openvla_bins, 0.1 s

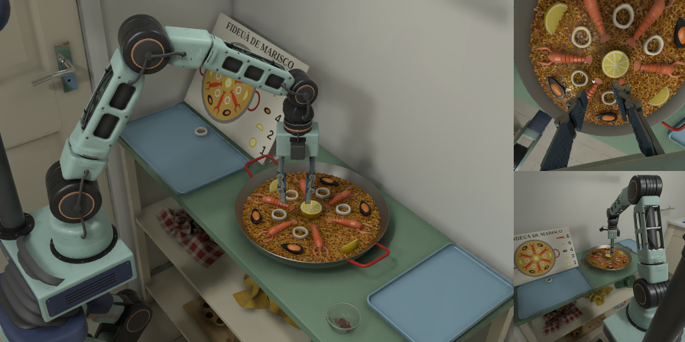R 93 54 1578, 1 83 56, 100 1 -3, 45. Base. Camera 1898, 0 -79 -61

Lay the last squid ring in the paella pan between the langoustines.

118 118 140 128 136 133 83 128 128 128
